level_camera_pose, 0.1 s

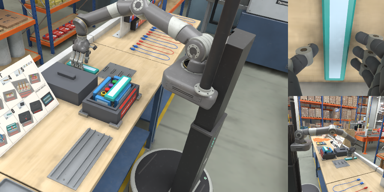R -300 923 1471, -1 100 -3, -38 -3 -93, 69, tips 0 -47 176, 30 45 178, 0 44 178, -30 44 178. Base. Camera 965, 7 61 79, 99 -12 0
R425731618499600497462497407069t500500500i500500500m500500500r500500500 B500500500

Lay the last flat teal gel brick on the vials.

R425734618499600498462498407060t500505500i500495500m500495500r500495500
